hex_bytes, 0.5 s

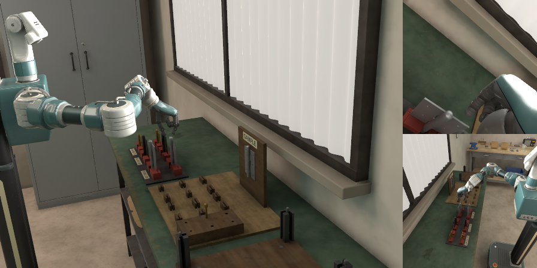R -158 534 1595, 1 100 0, 95 -1 32, 10, tips 15 29 124, 15 65 126, 6 44 74, -10 40 66, -21 39 59. Base. Camera 1490, -2 33 95, 100 6 0

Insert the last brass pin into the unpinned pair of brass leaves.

2297D3884800800800E57800800800800800800800800800800800800800800800800800800
